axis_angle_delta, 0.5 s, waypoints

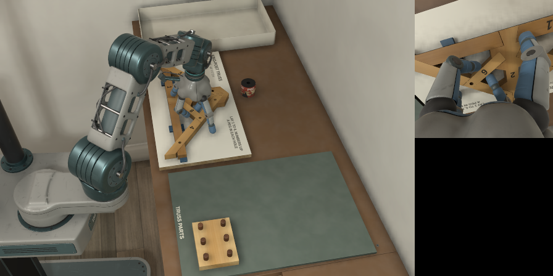R 443 376 41, -8 8 -99, 78 63 -1, 22, tips 0 -21 155, 98 0 155, 0 20 155, -99 0 155. Base. Camera 472 -750 1115, 1 68 -73, 100 -3 -2

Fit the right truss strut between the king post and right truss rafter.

position: 0.0 0.0 -0.1; rotation: 0.68 0.71 0.17 0.6; gripper: 4.3; thumb: 0.0 -1.0 0.2; index: 2.5 0.0 -1.7; middle: 0.0 1.1 0.3; ring: -2.5 0.0 -1.7
base: 0.0 0.0 0.0
